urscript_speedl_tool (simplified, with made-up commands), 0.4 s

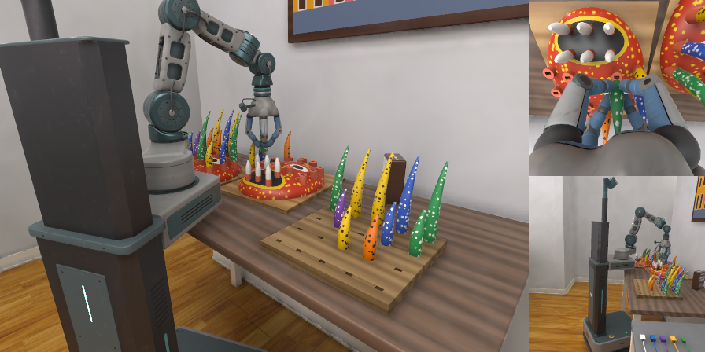R -10 242 1095, -1 100 2, -7 -2 100, 18, tips 0 -18 156, 18 0 157, 0 19 157, -19 0 157. Base. Camera 1203, -1 32 95, 100 3 0

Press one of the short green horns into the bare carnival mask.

speedl(in_tool([0.003, -0.002, 0.033, -0.04, -0.08, 0.04]), a=5)
rq_move(250)
set_thumb([0.000, 0.000, 0.000])
set_index([0.000, 0.000, 0.000])
set_middle([0.000, 0.000, 0.000])
set_ring([0.000, 0.000, 0.000])
set_base([0.000, 0.000, 0.000])
